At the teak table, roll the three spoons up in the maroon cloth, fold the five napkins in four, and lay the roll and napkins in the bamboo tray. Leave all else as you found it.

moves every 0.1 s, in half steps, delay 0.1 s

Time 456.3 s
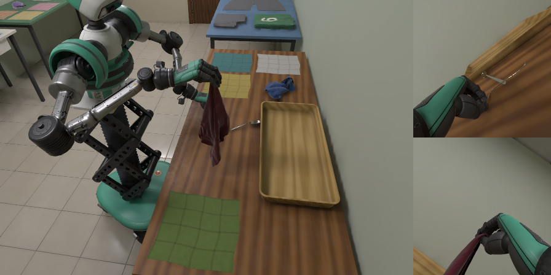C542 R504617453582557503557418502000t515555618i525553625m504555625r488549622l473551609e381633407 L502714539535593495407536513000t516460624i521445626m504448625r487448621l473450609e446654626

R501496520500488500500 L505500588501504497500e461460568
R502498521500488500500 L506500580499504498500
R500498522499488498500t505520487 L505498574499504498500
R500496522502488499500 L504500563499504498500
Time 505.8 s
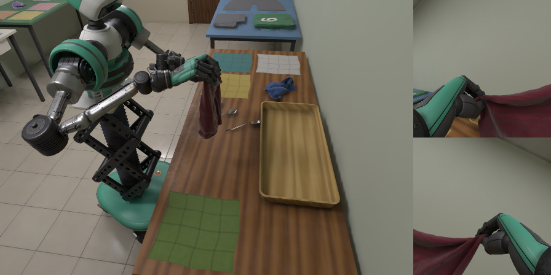C542 R500619456581557512556418508000t515555618i524553625m504555625r488549622l473551609e376633407 L505640506574561473434559453000t514450620i521443626m504444626r488452621l472450609e453664583

R494526492500510504500 L503482510526520493500
R494526492499510507500 L501482511526520493500
R494526492499510507500 L501484511526520493500
R494524492498508505500 L501484511524520494500
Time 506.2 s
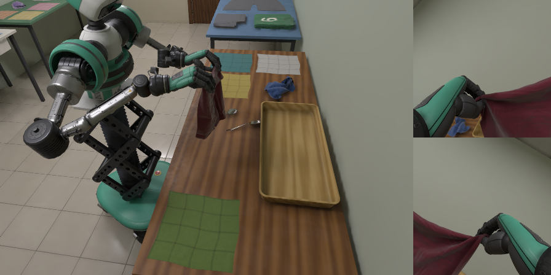C542 R499624454580560506560420504000t515555618i524553625m504555625r488549622l473551609e375637408 L506637508574563475433569474000t514451620i521443626m504444626r488452621l472450609e456660591

R495526494500508504500 L502484508522518495500
R495522494500508504500 L502486508521518493500
R495522494500508504500 L501488506520516494500
R495518496499506503500 L502488508516514496500
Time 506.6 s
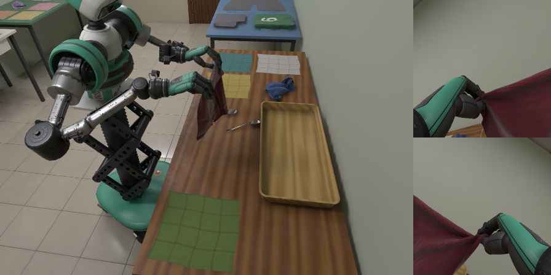C542 R497629453578562502562422501000t515555618i524553625m504555625r488549622l473551609e374640409 L506634510574563476434575495000t514450620i521443627m504444626r488452621l472450609e458657598

R496516497499506503500e496502502 L501490506513512495500e505480527
R496512497499504503500e497498499 L500492504512510496500
R496508497 L499494503508508498500
R499506498501502502500 L499498503504506500500
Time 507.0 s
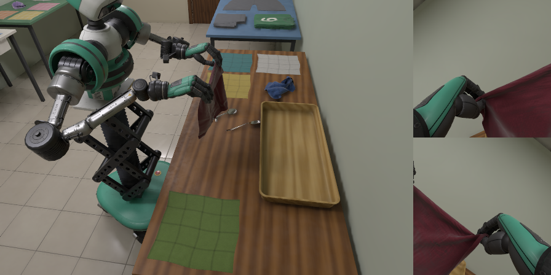C542 R497632452577564499564423500000t515555618i524553625m504555625r488549622l473551609e373641409 L506633511573564476436576507000t514450620i521443626m504444626r488452621l472450609e459653604

L501498502
R500500500 L501498502502500499500
hold
hold
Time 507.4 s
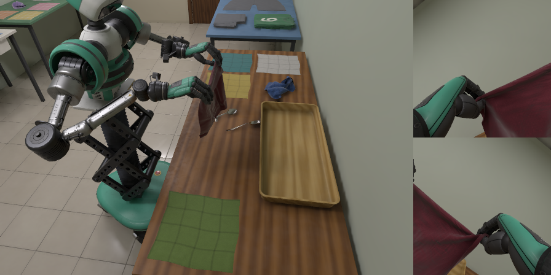C542 R497633452577564499564423499000t515555618i524553625m504555625r488549622l473551609e373642409 L506632511573564476436576509000t514450620i521443626m504444626r488452621l472450609e459653605

hold
hold
hold
hold
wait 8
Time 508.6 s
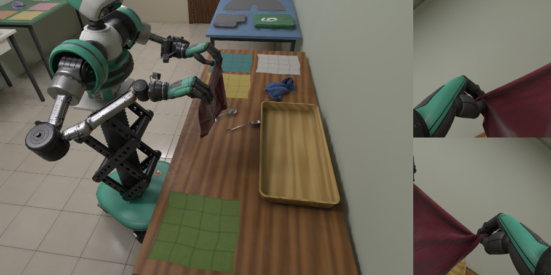C542 R497633452577564499564423499000t515555618i524553625m504555624r488549622l473551609e373642409 L506632511573564476436576509000t514450620i521443626m504444626r488452621l472450609e459653605

hold
hold
hold
hold
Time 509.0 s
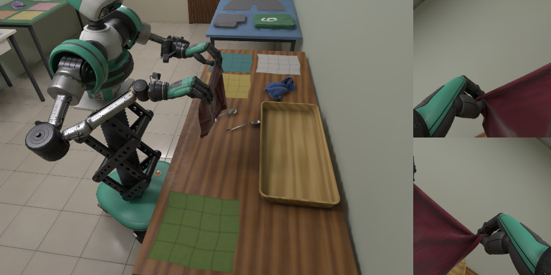C542 R497633452577564499564423499000t515555618i524553625m504555625r488549622l473551609e373642409 L506632511573564476436576509000t514450620i521443627m504444626r488452621l472450609e459653605

hold
hold
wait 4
Li498525488
hold
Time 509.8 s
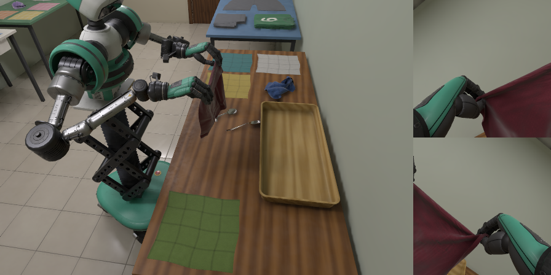C542 R497633452577564499564423499000t515555618i524553625m504555624r488549622l473551609e373642409 L506632511573564476436576509000t514450620i521443627m504444626r488452621l472450609e459653605

hold
hold
hold
hold
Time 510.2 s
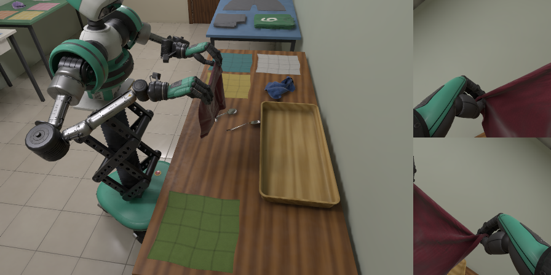C542 R497633452577564499564423499000t515555618i524553625m504555624r488549622l473551609e373642409 L506632511573564476436576509000t515450620i522443626m504444626r488452621l472450609e459653605

hold
hold
hold
hold
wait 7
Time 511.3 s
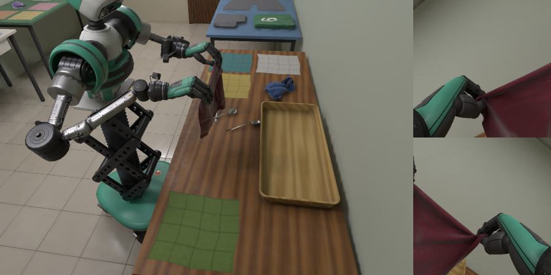C542 R497633452577564499564423499000t515555618i524553625m504555624r488549622l473551609e373642409 L506632511573564476436576509000t515450620i522443626m504444626r488452621l472450609e459653605

hold
hold
hold
B501498500
B505489500
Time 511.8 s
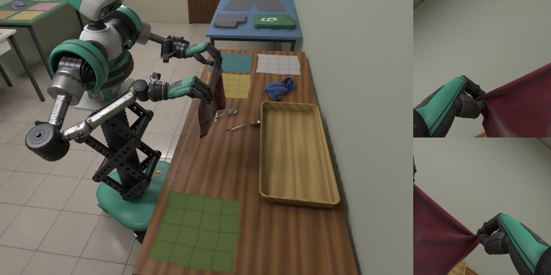C542 R497633452577564499564423499000t515555618i524553625m504555625r488549622l473551609e373642409 L506632511573564476436576509000t515450620i522443626m504444626r488452621l472450609e459653605

B510475500
B516461500
B521451500
B524445500
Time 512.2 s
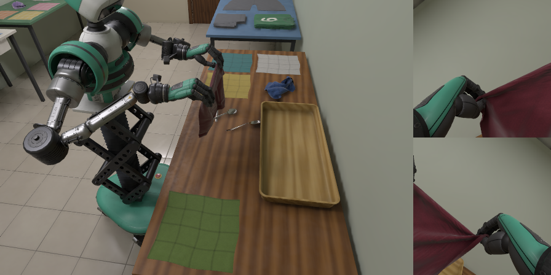C542 R498632445577564498564423499000t515555618i524553625m504555625r488549622l473551609e375642400 L508632504573564476436577509000t515450620i523443626m504444626r488452621l472450609e461653596

B523445501
B521450501
B517460500
B512473500
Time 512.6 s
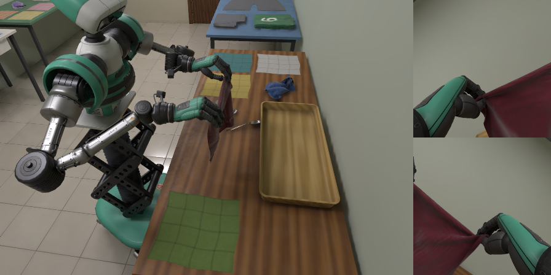C542 R505633419577564499564423498000t515555618i524553625m504555624r488549622l473551609e381642378 L514633479573564477436576510000t515450620i522443626m504444626r488452621l472450609e466653574

hold
hold
hold
hold
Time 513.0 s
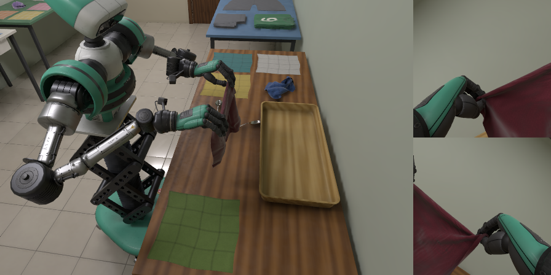C542 R507633412577564499564423499000t515555618i524553625m504555624r488549622l473551609e383642371 L516633472573564477436576509000t515450620i523443626m504444626r488452621l472450609e468653566

hold
hold
hold
hold
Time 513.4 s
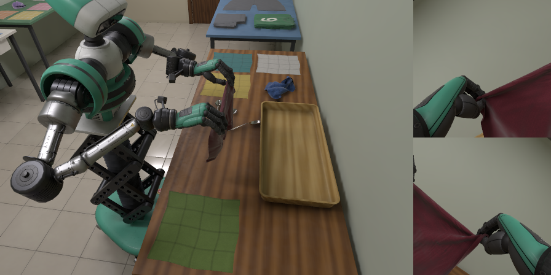C542 R506633413577564499564423499000t515555618i524553625m504555624r488549622l473551609e383642370 L516632472573564476436576509000t515450620i523443626m504444626r488452621l472450609e468653566

hold
hold
hold
hold
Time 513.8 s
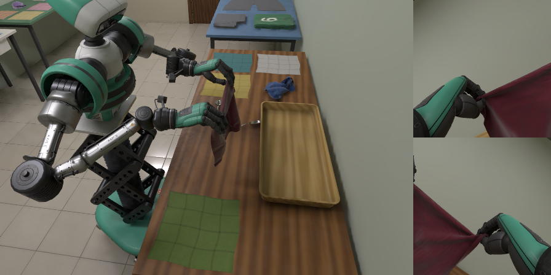C542 R506633414577564499564423499000t515555618i524553625m504555624r488549622l473551609e383642371 L516632473573564476436576509000t515450620i523443626m504444626r488452621l472450609e468653566

hold
hold
hold
hold
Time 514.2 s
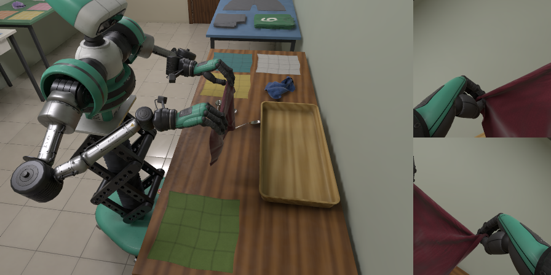C542 R506633413577564499564423499000t515555618i524553625m504555625r488549622l473551609e383642371 L516632473573564476436576509000t515450620i523443626m504444626r488452621l472450609e468653566

hold
hold
hold
hold
